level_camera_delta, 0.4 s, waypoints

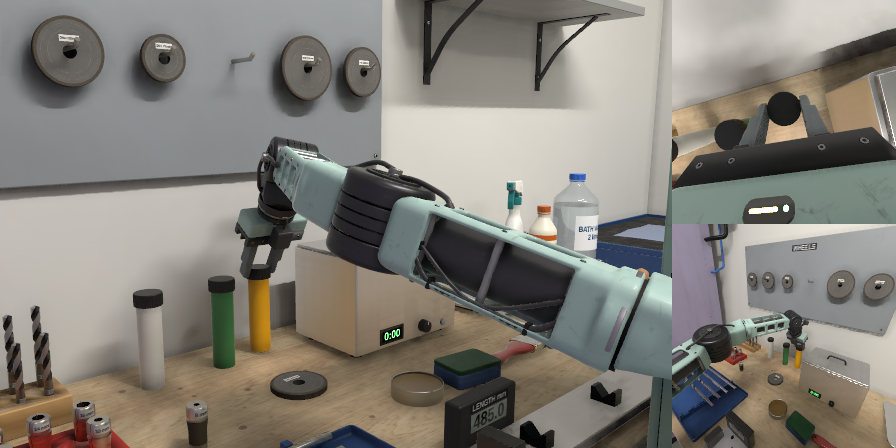R -140 254 1075, -31 86 40, 79 0 61, 43. Camera 1311, 0 16 99, 100 0 0

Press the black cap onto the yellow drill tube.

R500504500500500500514
